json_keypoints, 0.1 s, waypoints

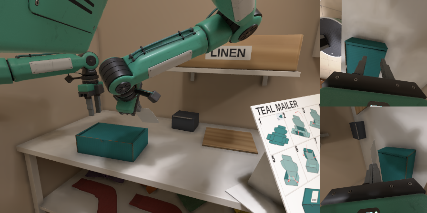R 478 -144 199, 78 -16 -61, -58 17 -79, 0. L 615 52 143, -2 -8 -100, 96 -28 0, 40. Base. Camera -163 -215 377, 97 -1 -26, -1 -100 2
{"right": {"points": [384.3, -125.0, 272.1, 483.8, -145.5, 207.4, 472.1, -142.0, 191.4]}, "left": {"points": [617.3, 61.7, 262.4, 643.5, 43.9, 142.8, 586.0, 60.4, 142.8]}, "base": [0.0, 0.0, 0.000]}

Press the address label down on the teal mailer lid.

{"right": {"points": [407.7, -46.0, 240.6, 514.6, -65.3, 188.5, 504.6, -63.4, 171.3]}, "left": {"points": [617.7, 62.8, 262.9, 644.0, 45.1, 143.4, 586.5, 61.6, 143.2]}, "base": [-0.1, 0.1, 0.001]}
